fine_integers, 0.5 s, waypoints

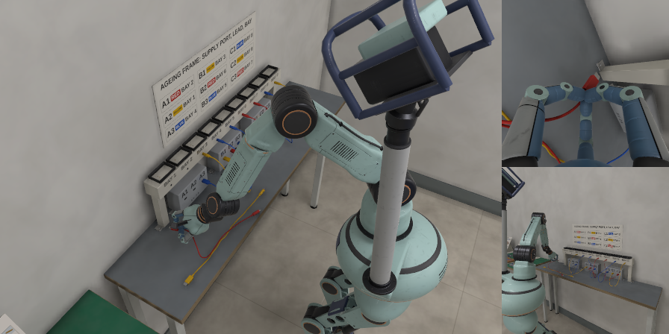R 522 289 81, 64 8 -77, 45 -85 28, 0, tips 0 -8 133, 5 3 131, -8 6 133. Base. Camera -101 924 1178, 36 -63 -69, -87 -49 0
52211,28936,8130,27298,8212,10235,5,0,-841,13268,479,322,13125,-801,581,13284,0,0,0

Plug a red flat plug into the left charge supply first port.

52773,17235,6093,26791,5397,11333,0,0,376,12359,-824,-430,12035,647,-370,11991,-12,33,2
